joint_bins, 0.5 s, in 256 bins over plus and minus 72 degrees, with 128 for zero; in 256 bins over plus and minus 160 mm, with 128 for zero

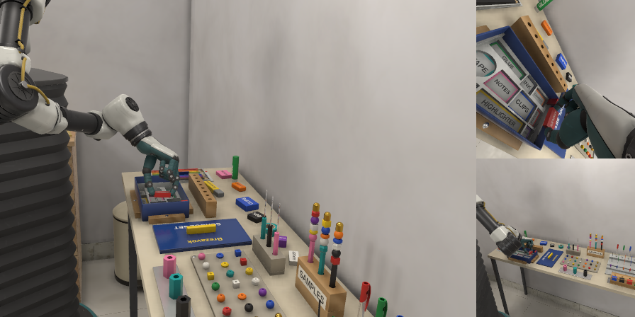R joints -43 38 121 -14 -73 55, 194 -455 70, -28 -32 -90, 85 -52 -7, 22, tips 15 21 124, 15 71 125, 7 45 62, -10 43 56, -22 42 51. Torso joints 433. Base. Camera -505 -1279 494, 74 61 -29, 65 -76 5

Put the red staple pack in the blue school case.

134 116 115 120 138 123 17 128 128 128 128 128 128 128 128 128 128 128 128 128 128 128 128 128 128 128
